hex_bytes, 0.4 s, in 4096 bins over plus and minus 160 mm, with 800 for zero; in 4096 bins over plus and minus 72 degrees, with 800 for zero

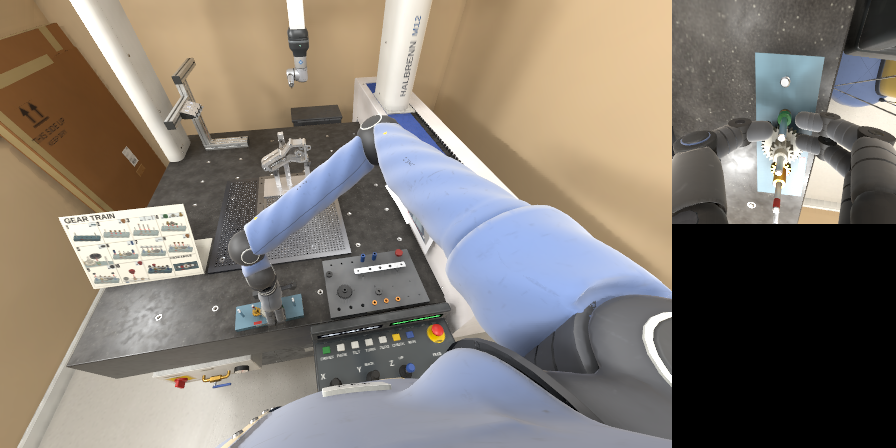R -209 836 335, -2 100 6, 22 7 -97, 26, tips 0 -24 158, 15 22 160, -15 26 161. Base. Camera 872, 0 75 66, 100 0 0

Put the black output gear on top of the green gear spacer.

8127F87987F87FD800D79800800800800800800800800800800800800
